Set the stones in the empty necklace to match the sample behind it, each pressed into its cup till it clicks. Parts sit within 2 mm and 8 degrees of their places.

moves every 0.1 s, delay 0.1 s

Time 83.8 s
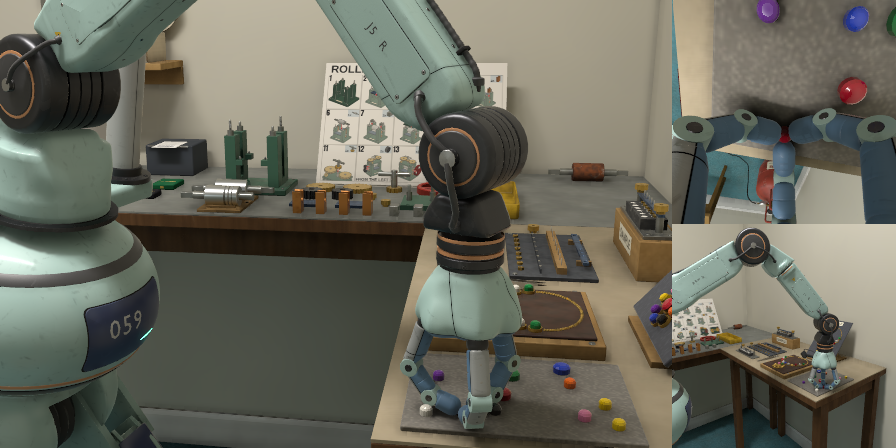C516 R529598416500600500591500458007t500489632i511506633m490506633e478475453

Rt500502498i495497496m504497496
R500500500m505497496
R500495500t500504498i497498497
R500488502m506497497
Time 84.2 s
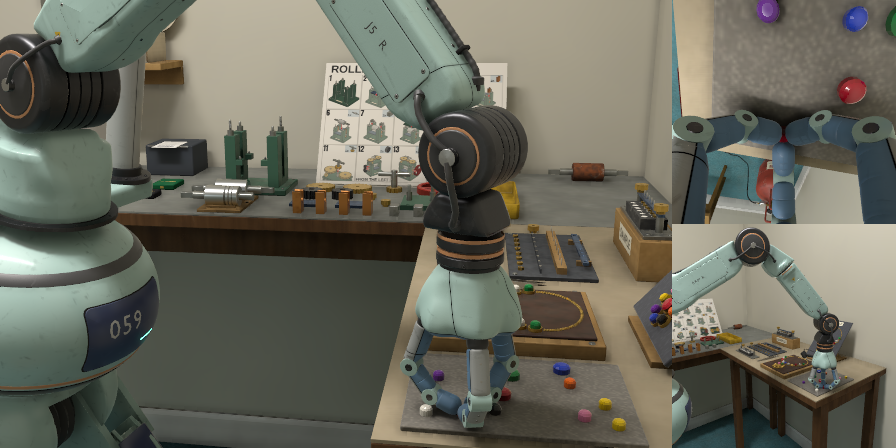C516 R529598416500600500591500458006t500489632i509505632m490506632e478474453

R502482508500502500500t500505497i496497497
R505479516500503500500i495497496m507496496
R509483528500504500500t500506497i494496496m508495495
R512488537500504500500t500506496i493496495m508495494
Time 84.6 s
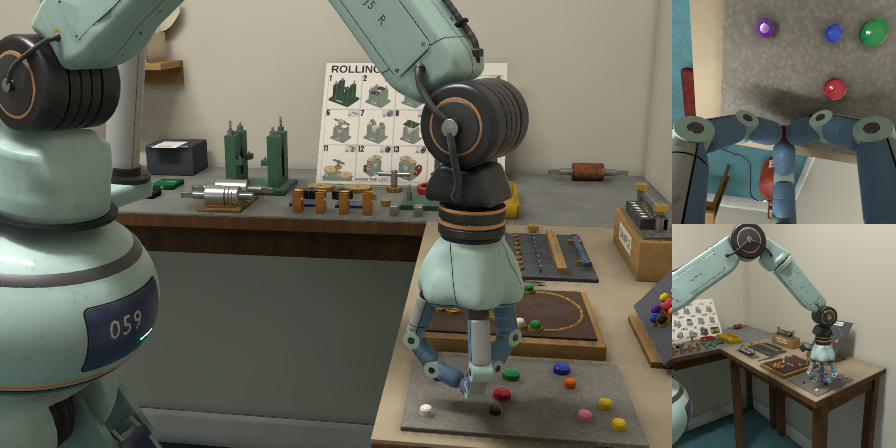C516 R531590421500600500589499455006t500489632i509505632m490506633e476468458

R514494542500504500500t500507495m509494493
R515499545500505501500i492495494
R515500545501505501500t500508495m510493492
R515500545501504500500t500508494i491494493m511493491
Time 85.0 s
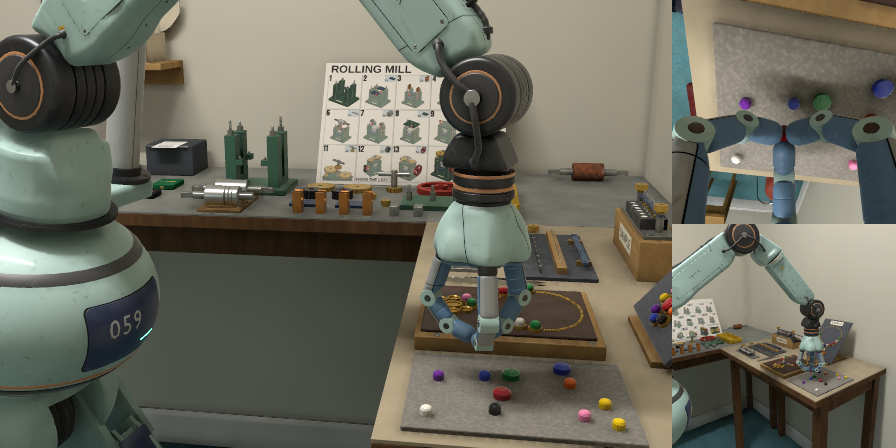C516 R537588440500600499586500449006t500489633i509505632m490506633e479466467

R515500545500504499500i490494492m512492490
R515500544500504500500t500509493
R513502541501504500500t500510493i489493491m513492489
R511504535501504500500t500510492m514491488
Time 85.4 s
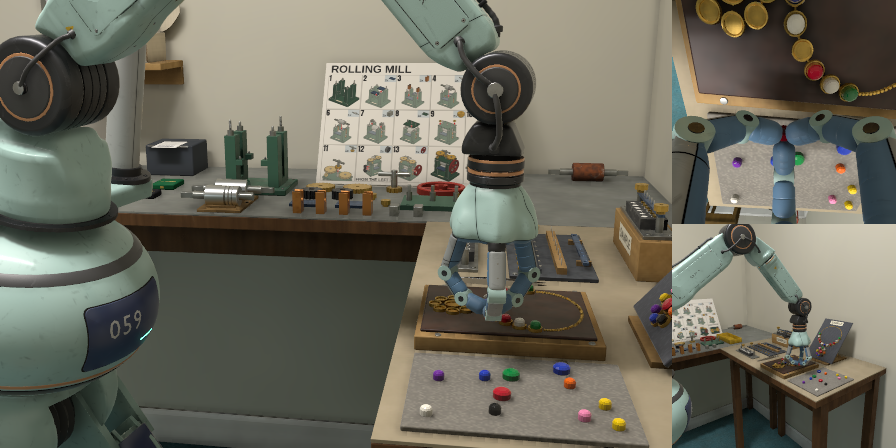C516 R543588460500600499582500443006t500490633i509505632m490506633e481466476

R508506524500503500500t500511492i488492490
R505507514500502500500t500511491i487492489m515490487
R502505506
Rt500512490i486491488m516490485
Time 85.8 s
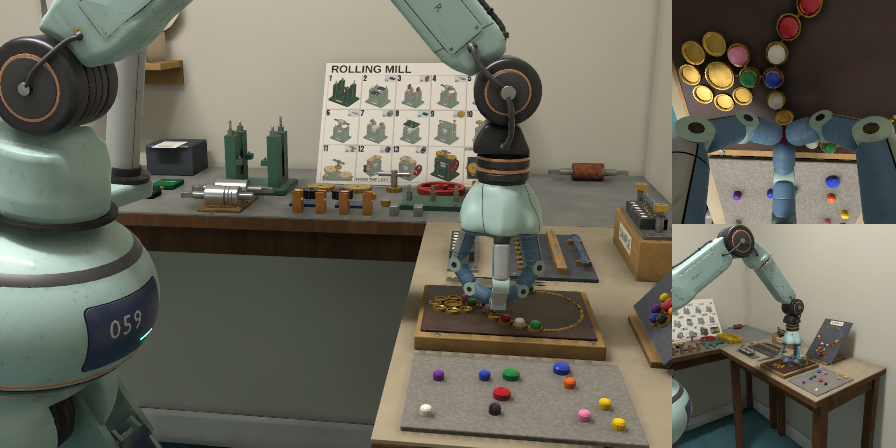C516 R546591469499600500580500440006t500490633i509505632m490506633e484468480

R500500500
hold
R500501500
R500504500
R500507501
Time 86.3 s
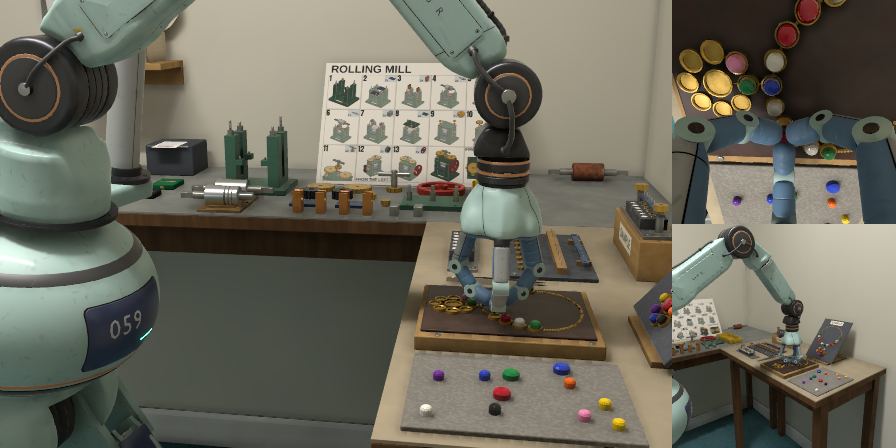C516 R546592469500600500580500440006t500490632i509505632m490506633e484468479

R500508501
R500508500
R500509500t500513490i485490487m517488484
R500511500500501500500t500514489i484490486m519488483
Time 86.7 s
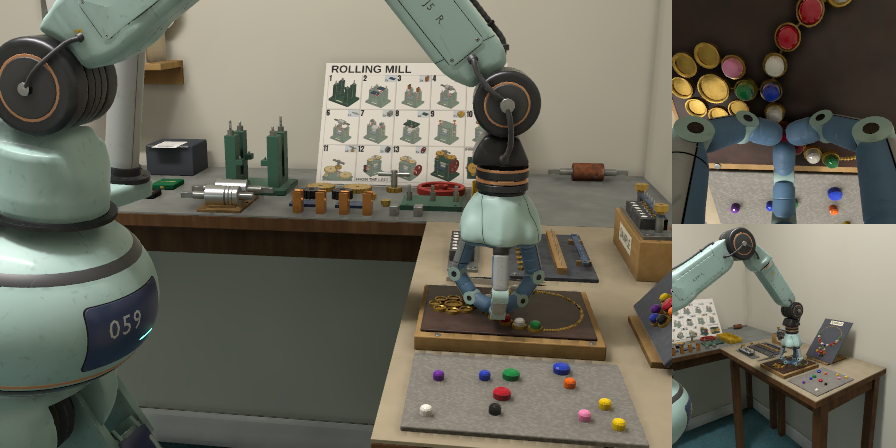C516 R546594470500600500580500440006t500489632i509505632m490506632e485469479

R500511500t500514490i482490484m519489484
R500509500
R500504500
R500498500
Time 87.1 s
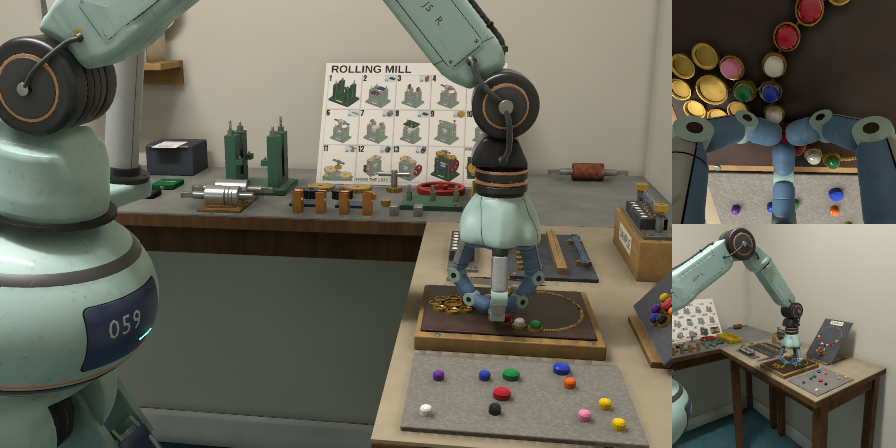C516 R546594470500600500580500439006t500489632i509505632m490506632e485469479

R500498500
R500498500
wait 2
R500499500t500508495i490494492m510494492
R500500500t500500499i499500500m501500500
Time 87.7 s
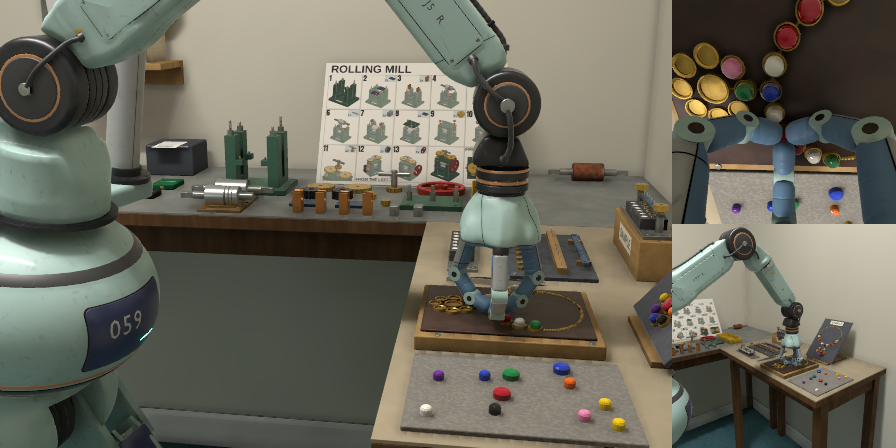C516 R546594470500600500580500439006t500490633i509505633m490506633e485469479

Rt500498500i502501500m498501500
R500498500t500495500i504502500m496502500
R500493500t500493500i506504500m495503500
R500489499t500494500i505503500
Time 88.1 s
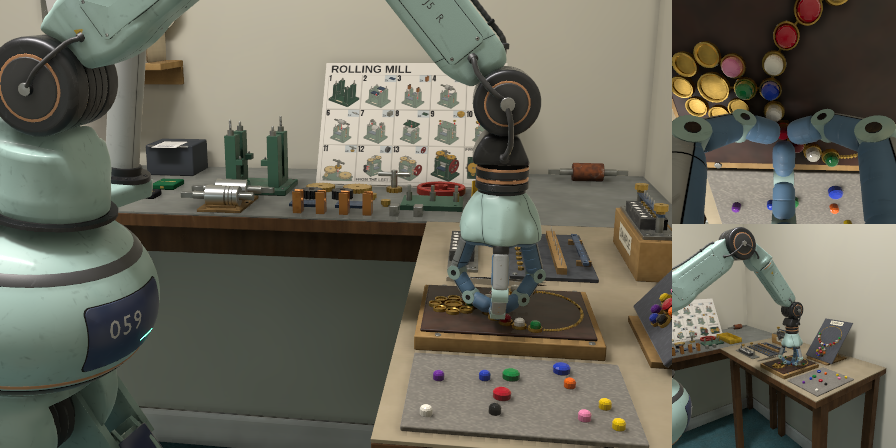C516 R546592469500600500580500439014t500485633i512507633m487507633e484468479

R503490492500501500500t500497500
R507493481500503500500
R511496468500504500500t500501500
R514498458500503500500
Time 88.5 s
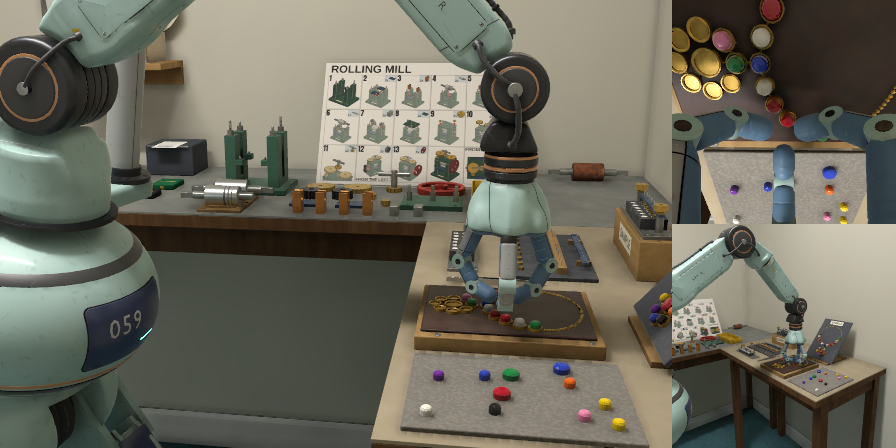C516 R549589461500600500577500437019t500482633i515509633m485509633e484469476

R516500452500503500500
R518501449500504500500
R518501448500504500500
R518503449499504499500
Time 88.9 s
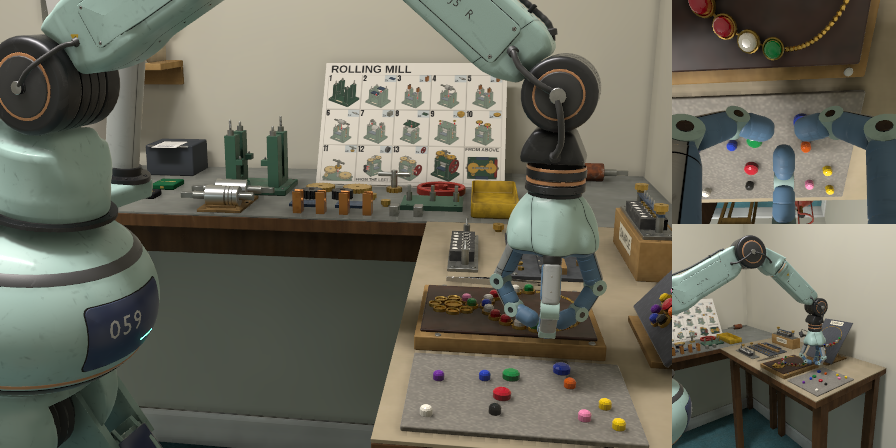C516 R557589439499600501574501432019t500483633i515509633m485509633e488479465

R516509455499504499500
R514515461500503500500
R510516472500503500500
R506514483
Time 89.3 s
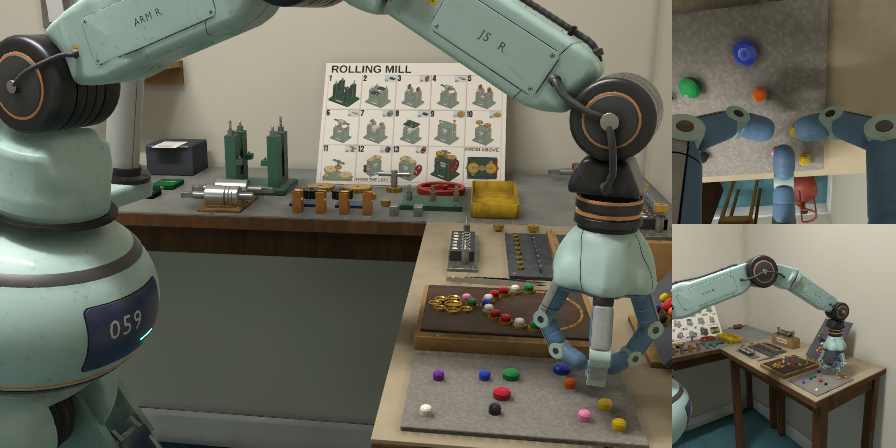C516 R563594422499600501570501429019t500483633i515509633m485509633e492495457

R503507493499501499500
R501502498
hold
hold
R500505500t500505500i496497500m505497500
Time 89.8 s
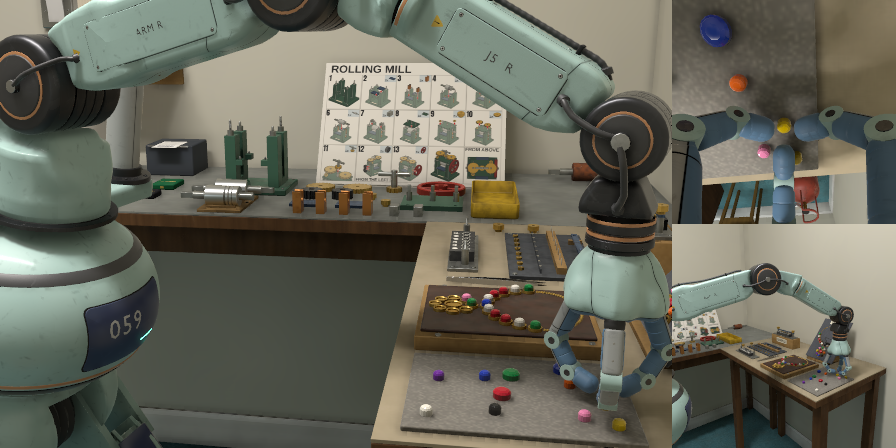C516 R563596420500600500569500428019t500483633i515509633m485509633e492497456

R501510501
R501508501t500505500i496497500m505497500
R500503500t500504500i495498500m505497500
Rt500499500i495498500m501500500
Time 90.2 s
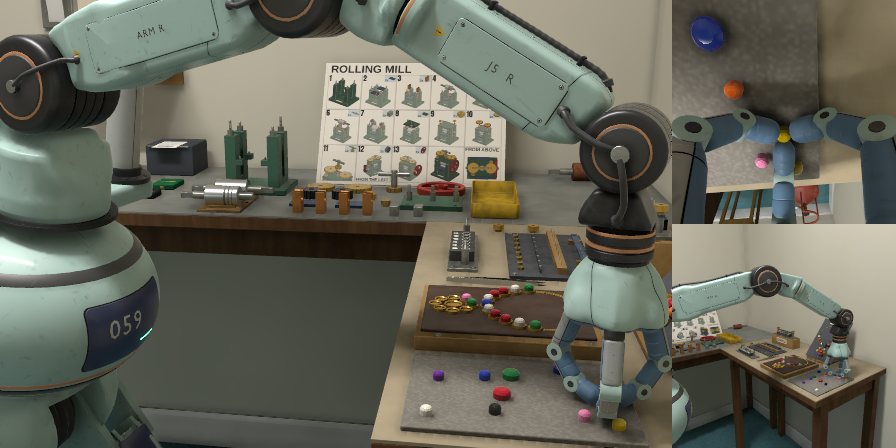C516 R564599421500600500569500428008t500488633i511506633m490506633e493499456

Rt500502498i496498497m504498497
Rt500503497i496497495m505497495
R500500500i497498496
R500495500
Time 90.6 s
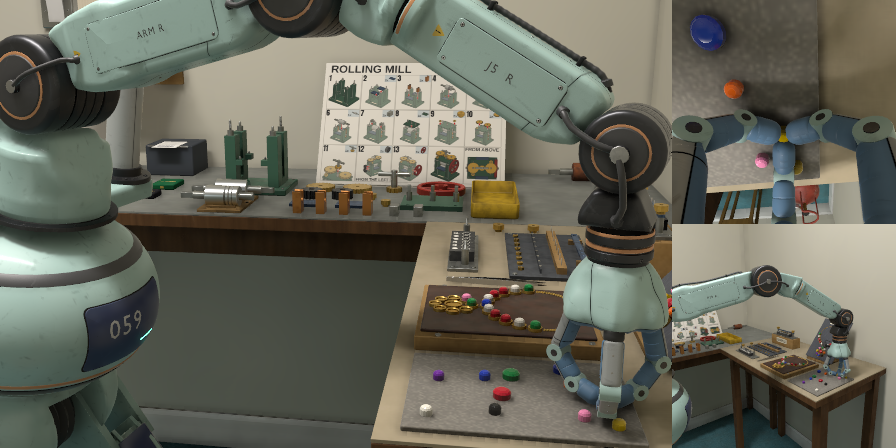C516 R564599420500600500569500428006t500488632i510505632m491505632e493499456

R500488502t500503498i496498497m505497497
R497482508500499500500t500504498i495497497
R493479517500498500500i494497496m506496496
R488482529500497500500t500505497m507496495
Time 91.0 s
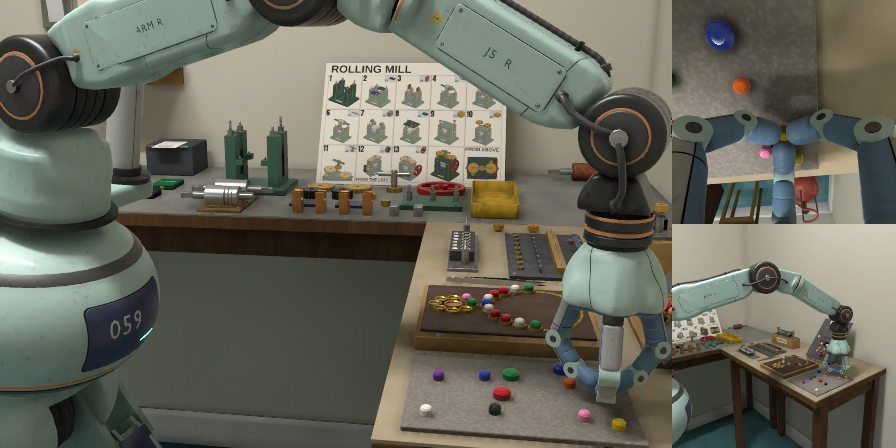C516 R563593423500600500570500429006t500489632i510505632m491505632e491491458

R484487538i493496495m508495495
R481493544500498501500t500506496i492496494m508495494
R480498546500497501500t500507496i491495494m509494493
R481500548500497500500t500507495i491495493
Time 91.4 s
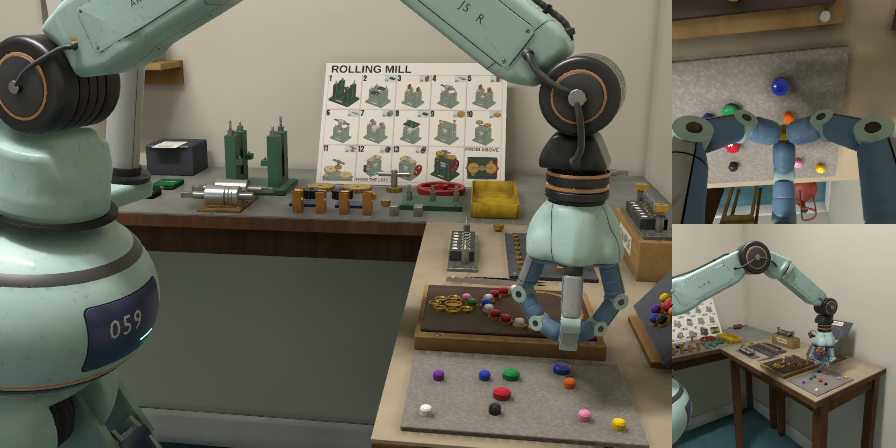C516 R555588440500600500573500432006t500489632i510505632m491505633e486476467

R481500547501497500500t500508495i490494493m510493492
R480500547501497501500t500508494i489494492m511493491
R480500547500497501500t500509494i489493491
R481500547500497500500i488493491m512492490
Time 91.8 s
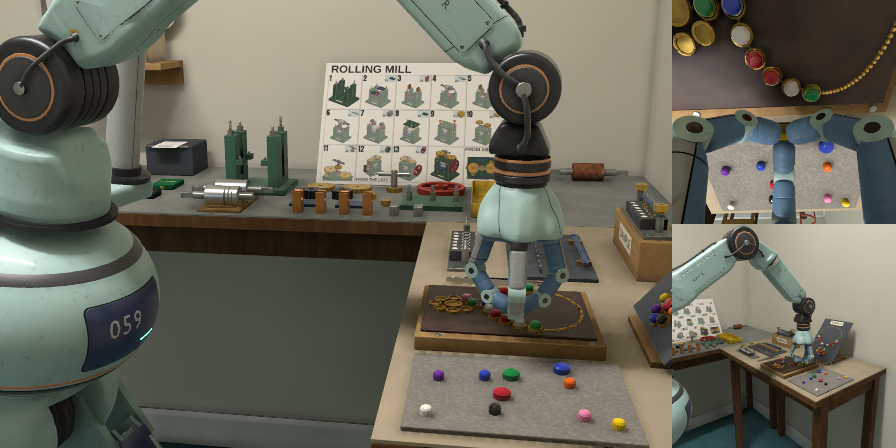C516 R546588461500600499576500435006t500489632i510505632m491505633e482466477

R481501546501497500500t500510493i488493490m513492489
R483502542i487492489m513491488
R486504535501498500500i488493490m513492489
R490506525500497501500
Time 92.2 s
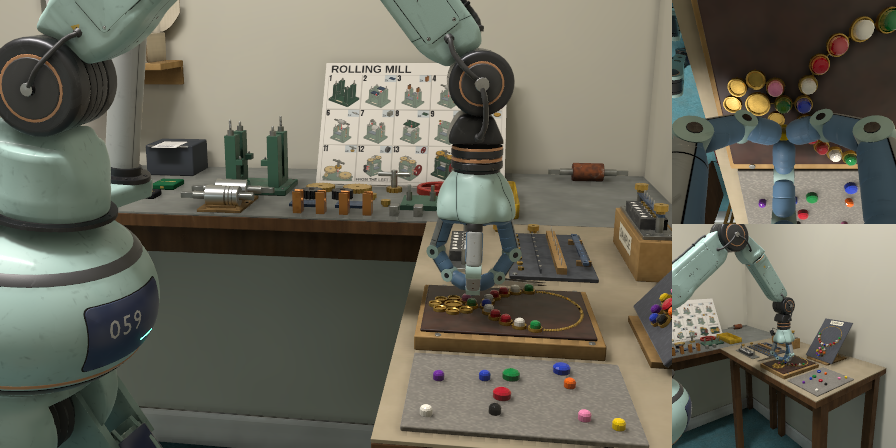C516 R538589480500600500578499438006t500489632i510505632m491505633e479461485

R494507515500498501500
R497505507
hold
hold
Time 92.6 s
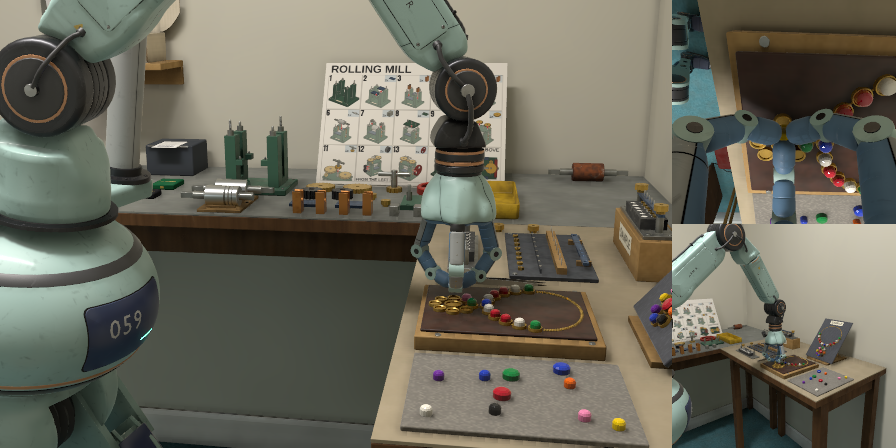C516 R536591486500600500580500440006t500489632i510505632m491505633e479461487

hold
R500504500
R500508500
R500509499
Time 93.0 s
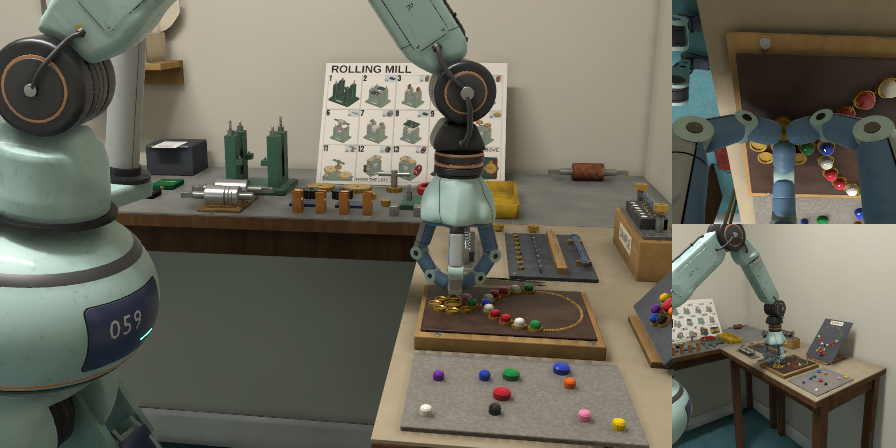C516 R536593486500600500580500440006t500489632i510505632m491505633e480462487

R500508499
R500508500
R500510500t500511492i486491489m514490488
R501510500t500512491i484491486m517490485
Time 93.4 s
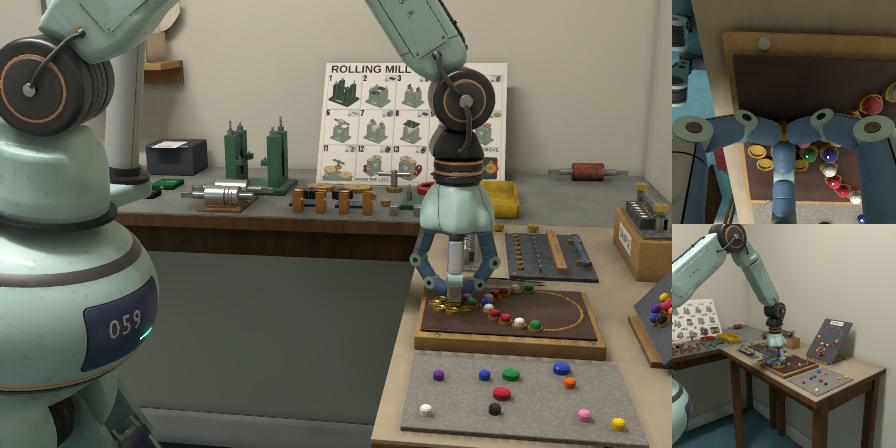C516 R536594485500600500580500440006t500488631i510505631m491505632e481463487

R500509500t500514491i482490485m518490484
R500503500
R500497500
R500497500
R501497500
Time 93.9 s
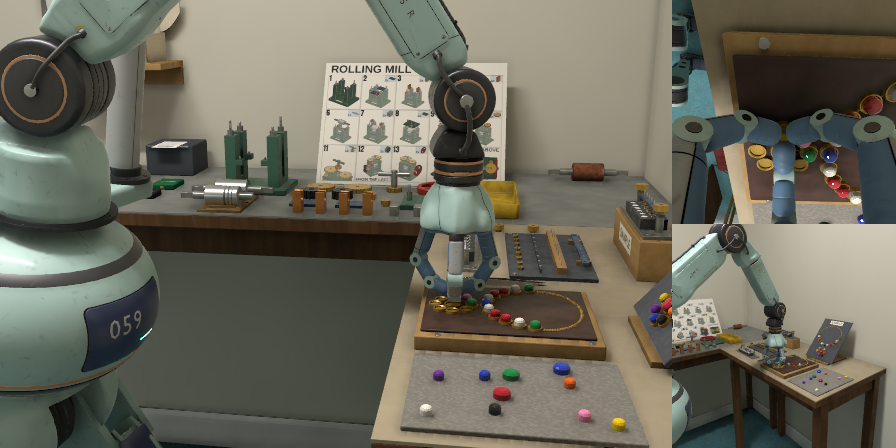C516 R536594485500600500580500440006t500489632i510505632m491505633e481463487

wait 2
R500499500t500507495i490494492m510494492
Rt500500499i499500500m501500500
Rt500498500i502501500m498501500
R500497500t500496500i504502500m496502500
R500493500t500494500i506503500m494504500
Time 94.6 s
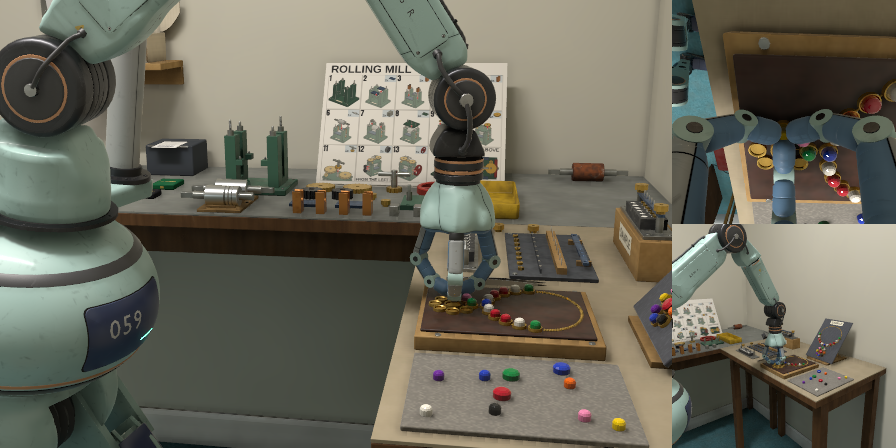C516 R536593485500600500580500440007t500488632i510506633m490506633e480462487

R500490499i504503500m495503500
R498490492500499500500
R496493481
R493496468500499500500
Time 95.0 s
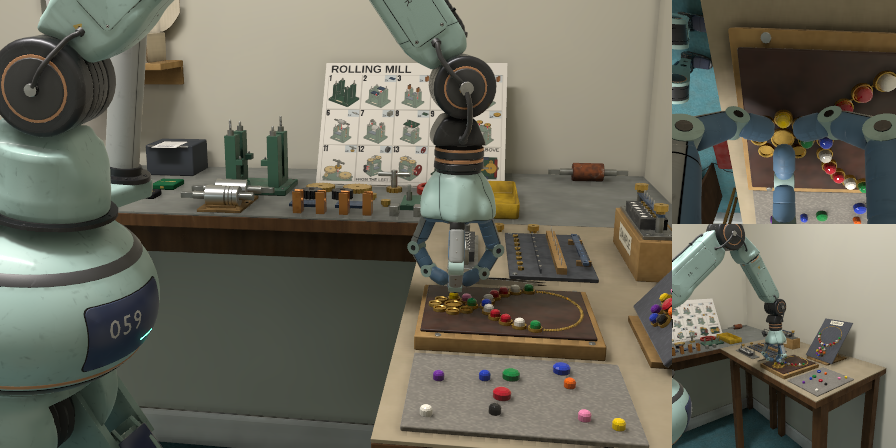C516 R535589483500600500580500440019t500483632i515509633m485509633e478460485

R490499458500499500500
R489500452500499500500
R489500450500498500500
R489501448
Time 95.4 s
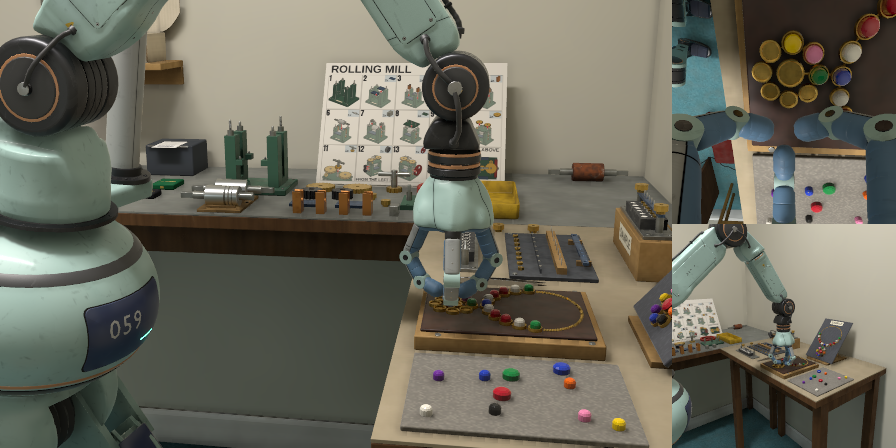C516 R531589464500600500581500441019t500483632i515509633m485509633e475459476

R489503450500499500500
R490508454
R491514461499499500500
R494516472
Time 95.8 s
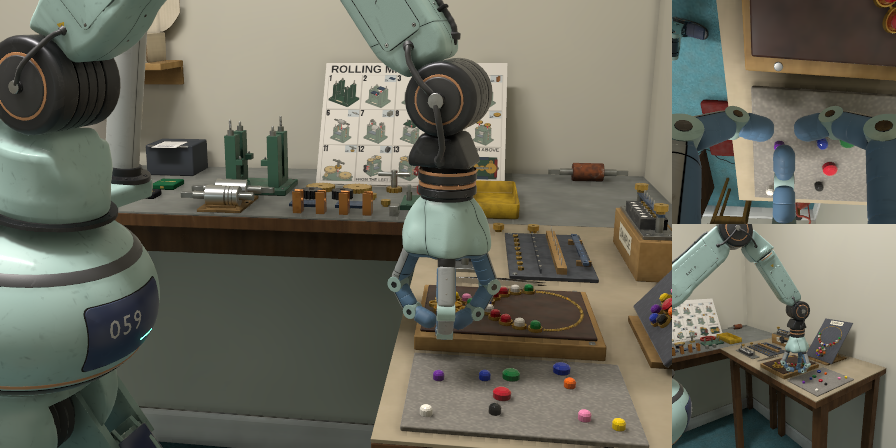C516 R527591443500600501582500443019t500483632i515509633m485509633e475463466

R496513484499499500500
R498507493
hold
hold
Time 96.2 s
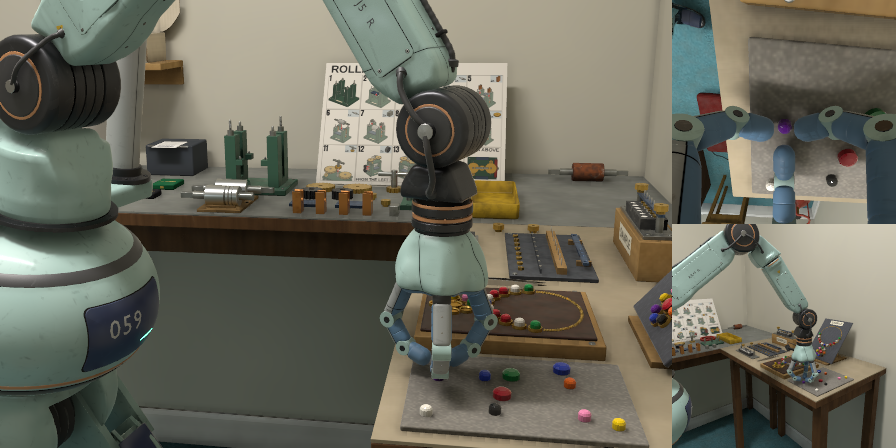C516 R525596436500600500583500444019t500483632i515509633m485509633e476465463

hold
R501505501t500505501i496497500m505497500
R501509501
R501507500t500505500i496497500m505497500
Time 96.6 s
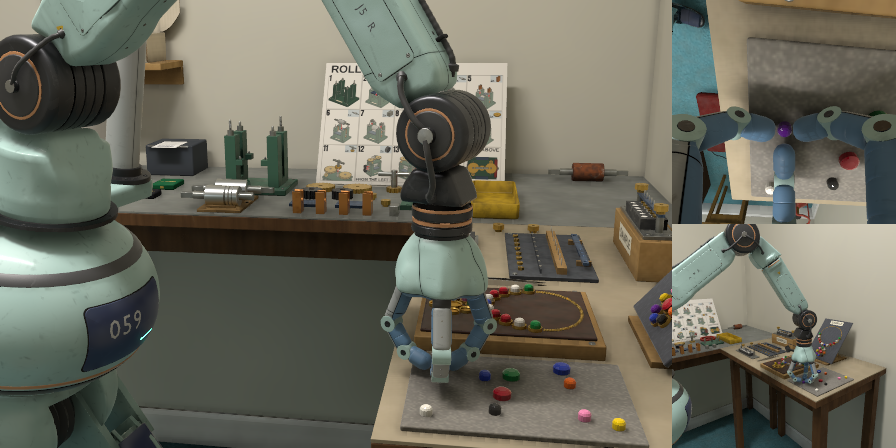C516 R525598437500600500583500444012t500486633i513507633m488507633e477467463

Rt500505500i495497500m505497500
Rt500505500i495498500m505497500
Rt500500499i499500499m502499499
Rt500503496i495497495m505496495
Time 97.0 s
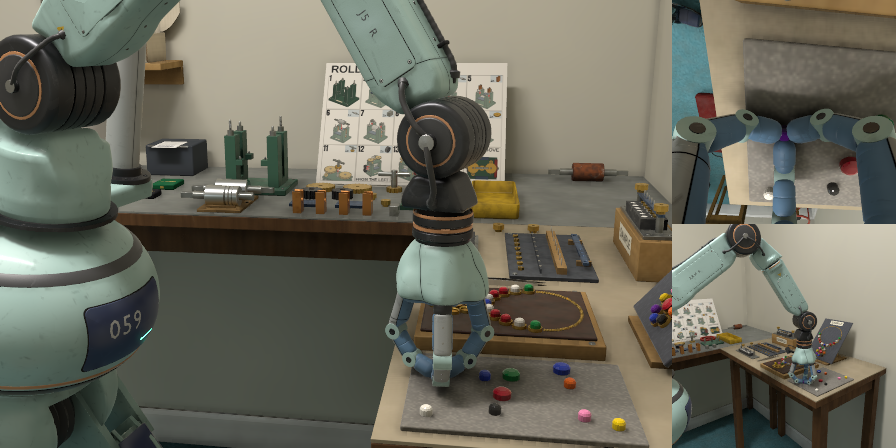C516 R526598437500600500583499444007t500489634i510506634m490506634e477467462

R500500500
R500495500t500505498i494497497m506497496
R500488501500499500500i494496497m506497496
R501482508500493500500t500506497i493496496m507496495
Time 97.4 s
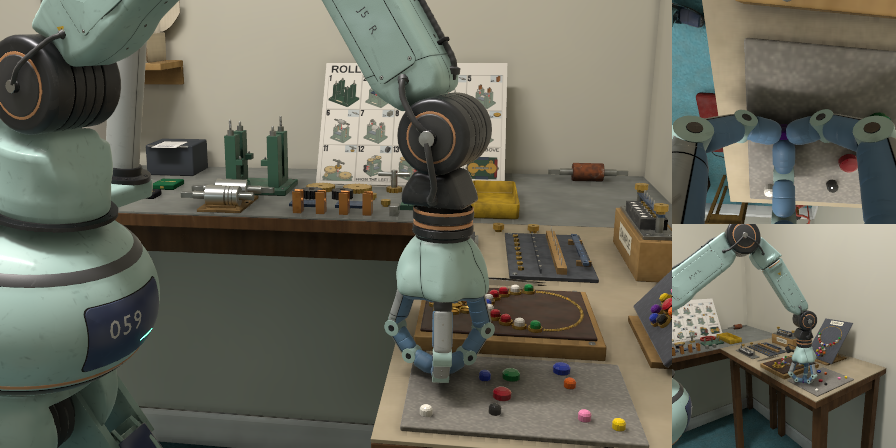C516 R526596437500600500583500444006t500489633i510506633m491505633e476465463

R503480518500486500500t500506496i492495494m508495494
R504483531500484501500i492494494m509495494
R505489542500483501500t500507495i491494493m509495493
R507495547501483500500t500508495m510494493
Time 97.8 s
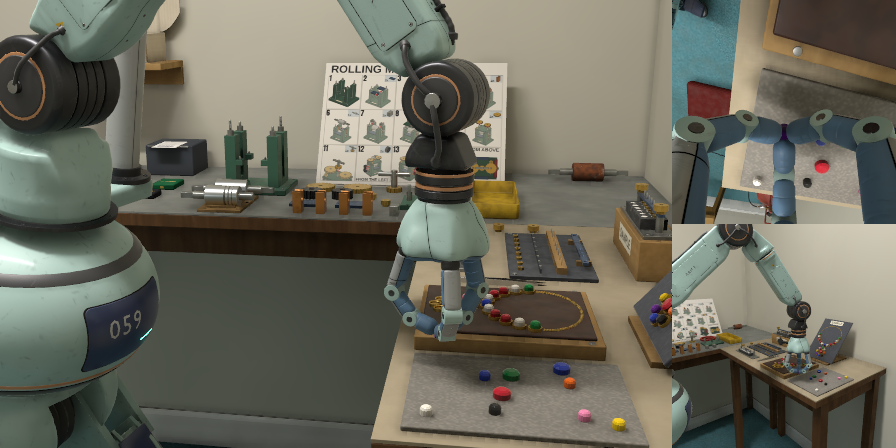C516 R527589450500600499594500465006t500489633i510506633m491505633e474460471

R507499549501482500500i490493492m511494492
R507500550500481500500t500509494i489492491m511493491
R507500550500481500500
R506501545501484500500t500510493i488492490m513493490
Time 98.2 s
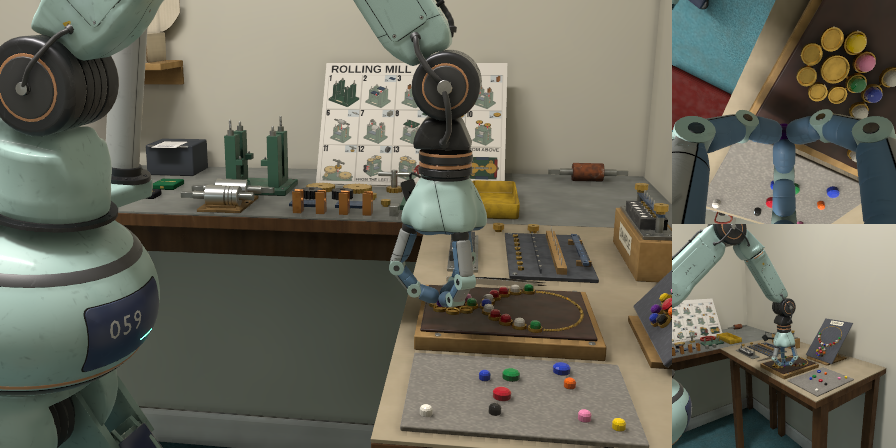C516 R530588471500600499600500492006t500489633i510506633m491505633e475458481

R505503538501486500500i487491489m513492489
R504506526501487500500t500511492m514492488
R502507516501489500500i486490488
R501505507500494500500t500512491i485490487m515491487
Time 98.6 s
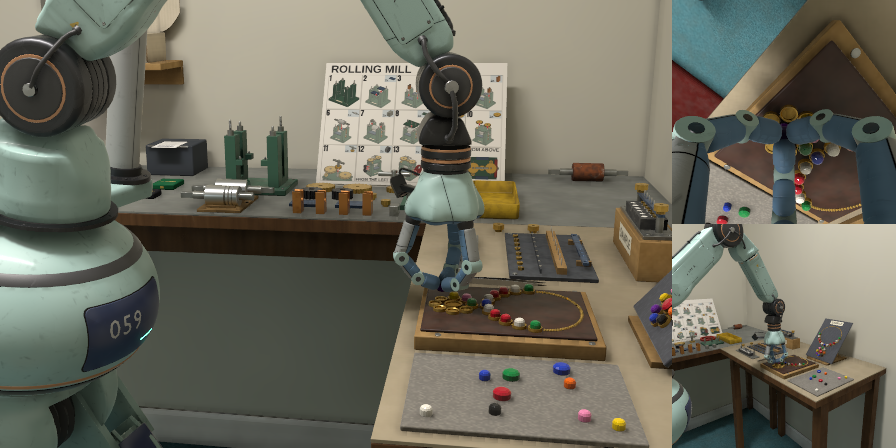C516 R532590484500600500599500512005t500489633i510506633m491505633e477459486

Rm516491486
R500500500t500513490i484489486
hold
hold
R499504500
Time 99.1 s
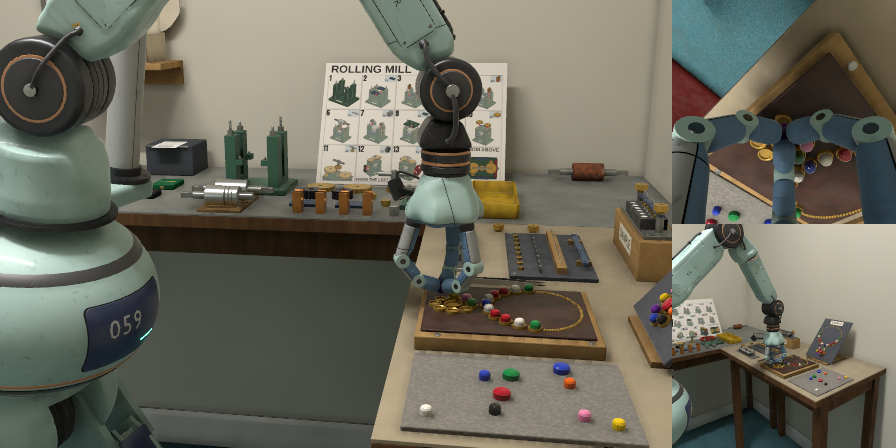C516 R532591485500600500599500514005t500489633i510506633m491505633e478459486

R499507500
R500508500
R500508500
R500508500
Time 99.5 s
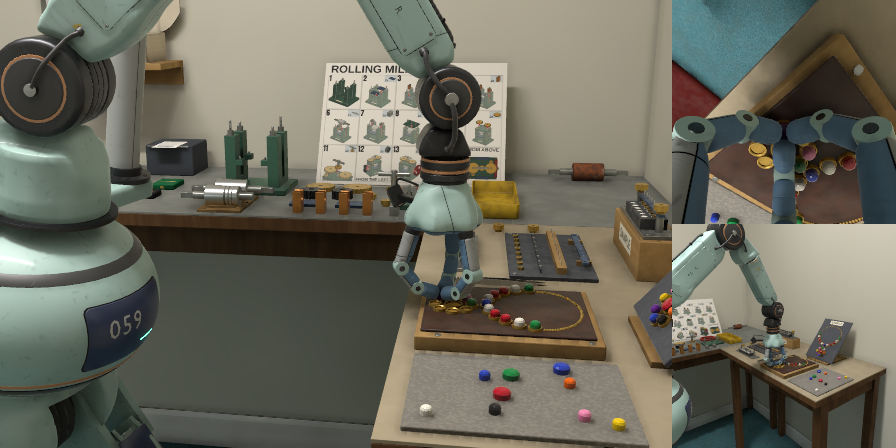C516 R531593485500600500599500514006t500489633i510506633m491505633e479461486

R500511500t500514489i483488484m518490484
Rt500515489i481489483m520489482
hold
R500503500
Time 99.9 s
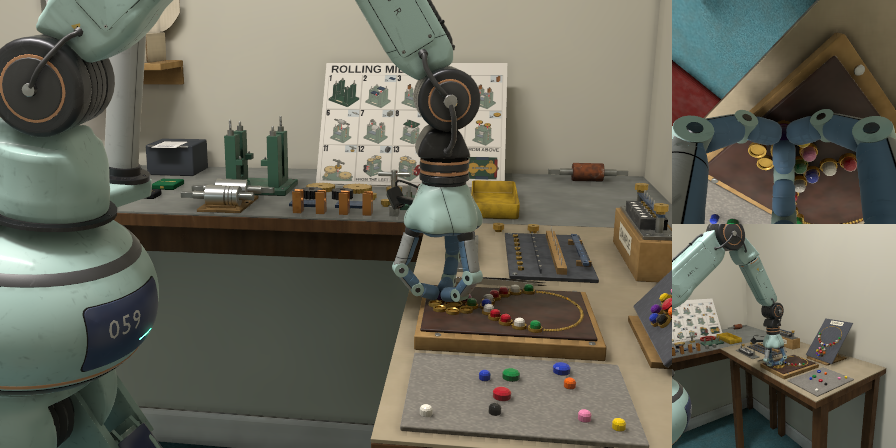C516 R531594485500600500599500514006t500489632i510506632m491505633e479461486

R500498500
R500497500
hold
Rt500515488i480488482m520488481
hold
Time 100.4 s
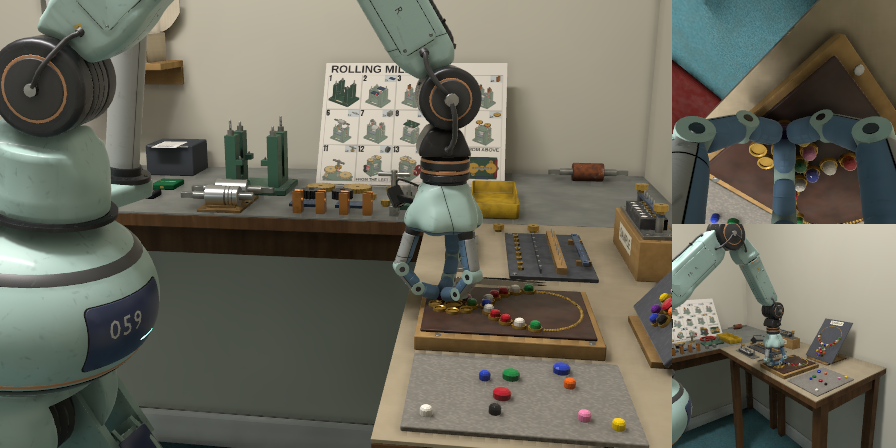C516 R531593485500600500599500514005t500489634i509506634m491505634e479461486

Rt500512491i485491487m516491486
R500499500t500504497i494497496m506497496
R500500500t500499500i501501500m499501500
R500499500t500497500i503502500m497502500
R500498500t500494500i505503500m495503500
R500494500t500494499i506503499m494504499
R499490499i504502499m496502499
